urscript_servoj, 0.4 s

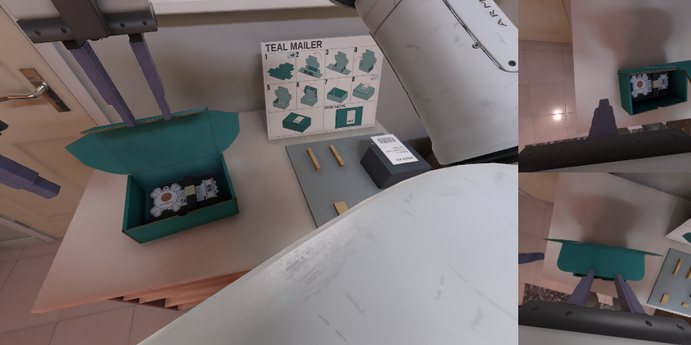R joints 116 9 -91 71 113 -101 76, 475 -19 1140, 1 0 -100, -21 -98 0, 49. L joints 109 41 -105 81 115 -84 26, 523 209 1019, -4 -21 -98, -19 -96 21, 0. Torso joints 370. Base. Head -31 52. Camera 135 -39 1333, 53 -32 -78, -51 -86 0
servoj([2.0280, 0.1646, -1.5846, 1.2389, 1.9744, -1.7714, 1.3241]) # right
rq_move(157) # right
servoj([1.9007, 0.7202, -1.8411, 1.4119, 2.0142, -1.4695, 0.4459]) # left
rq_move(255) # left
set_torso([0.370])
set_base([0.000, 0.000, 0.0000])
set_head([-0.5394, 0.8994])

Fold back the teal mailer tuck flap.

servoj([1.9626, 0.2112, -1.6006, 1.4196, 1.9398, -1.6829, 1.4344]) # right
servoj([1.9011, 0.7194, -1.8410, 1.4107, 2.0143, -1.4699, 0.4454]) # left
set_base([0.000, 0.000, -0.0002])
